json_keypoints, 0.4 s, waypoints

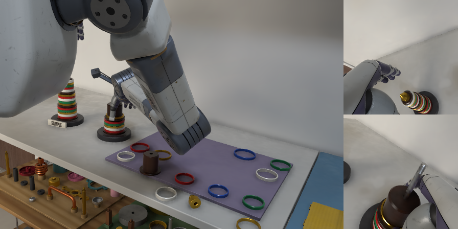R 632 -46 82, 17 33 -93, 99 -4 16, 85, tips 15 14 108, 21 95 125, 4 131 118, -15 128 112, -33 114 95. L 640 109 338, 0 0 -100, -100 0 0, 96, tips 15 12 123, 21 -106 124, 4 -106 125, -13 -107 122, -28 -104 102. Base. Camera -427 -375 468, 94 11 -32, 14 -99 7
{"right": {"points": [612.0, -84.7, 193.3, 580.3, -43.4, 73.2, 683.4, -47.6, 90.1], "thumb": [14.9, 13.7, 108.2], "index": [20.8, 95.4, 125.4], "middle": [4.2, 131.2, 118.5], "ring": [-15.0, 127.8, 112.3], "little": [-32.6, 114.2, 95.2]}, "left": {"points": [640.4, 109.5, 457.8, 582.4, 109.3, 337.8, 698.4, 109.5, 337.8], "thumb": [15.0, 12.0, 123.1], "index": [21.1, -105.6, 124.2], "middle": [4.0, -106.2, 125.3], "ring": [-12.6, -106.9, 121.5], "little": [-28.2, -104.4, 102.2]}, "base": [0.0, 0.0, 0.000]}

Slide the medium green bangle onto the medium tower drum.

{"right": {"points": [613.6, -129.2, 198.7, 581.8, -88.0, 78.5, 685.1, -92.1, 95.4], "thumb": [14.9, 13.2, 108.2], "index": [20.8, 95.6, 125.7], "middle": [4.2, 130.9, 118.6], "ring": [-15.3, 127.6, 113.0], "little": [-33.6, 116.1, 93.2]}, "left": {"points": [640.5, 109.5, 457.5, 582.4, 109.4, 337.6, 698.4, 109.6, 337.5]}, "base": [0.0, 0.1, 0.000]}
